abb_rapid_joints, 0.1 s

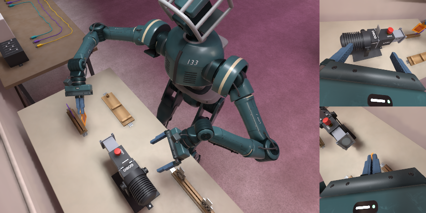R joints 69 70 -66 107 -87 50 -12, 530 -246 188, 52 52 -68, 71 -70 1, 3. L joints 38 55 -26 130 -119 67 18, 479 171 221, 66 -48 -58, -59 -81 0, 109. Torso joints 380. Base. Camera 751 418 1008, -46 -39 -79, -65 76 0
T_ROB_R: MoveAbsJ [69.4,69.7,-66.2,107.5,-86.8,49.8,-12.2], vmax, fine, tool0;
T_ROB_R: g_MoveTo 2.7;
T_ROB_L: MoveAbsJ [37.6,55.0,-26.5,129.7,-119.3,67.3,18.3], vmax, fine, tool0;
T_ROB_L: g_MoveTo 109.4;
Set_torso [379.6];
Set_base [0.0,0.0,0.0];

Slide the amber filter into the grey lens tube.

T_ROB_R: MoveAbsJ [72.5,68.7,-66.9,114.5,-100.2,52.0,10.0], vmax, fine, tool0;
T_ROB_R: g_MoveTo 0.4;
Set_base [-0.1,0.1,0.0];
